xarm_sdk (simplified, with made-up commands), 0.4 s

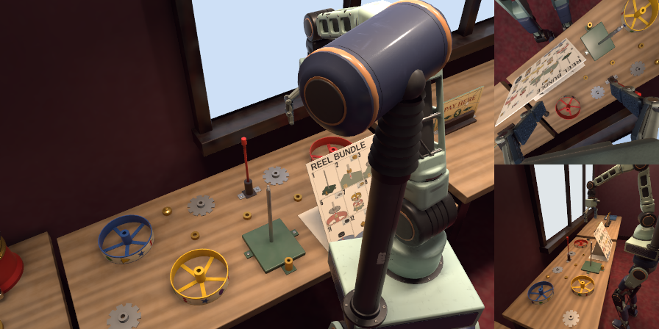R 450 109 370, 0 0 -100, 0 100 0, 138. Base. Camera -551 375 1166, 73 -4 -68, -13 -99 -7
arm.set_servo_cartesian([449.6, 108.9, 370.0, -179.9, 0.0, -180.0])
arm.set_gripper_position(850)
base.move(0.0, 0.0, 0.0)

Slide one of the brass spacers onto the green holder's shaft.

arm.set_servo_cartesian([450.3, 114.4, 367.5, -180.0, 0.4, -179.0])
base.move(0.0, -0.3, 0.0)
